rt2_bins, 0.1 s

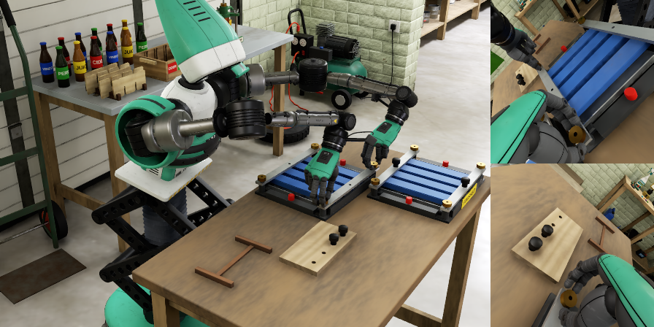R 517 -18 61, 0 1 -100, -15 -99 -1, 28, tips 14 25 124, 24 68 125, 6 68 125, -10 40 60, -22 41 54. L 580 257 61, 0 0 -100, 41 91 0, 27, tips 16 -26 124, 24 -67 125, 6 -69 125, -10 -42 56, -22 -42 51. Base. Camera 995 -1469 940, -40 80 -45, 90 44 0

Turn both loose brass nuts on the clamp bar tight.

0 128 128 128 128 128 160 178 128 128 128 128 128 128 128 128 128 128 128 128 128 128 128 128 128 128 128 128 159 179 128 128 128 128 128 128 128 128 128 128 128 129 128 129 129 128 128 128
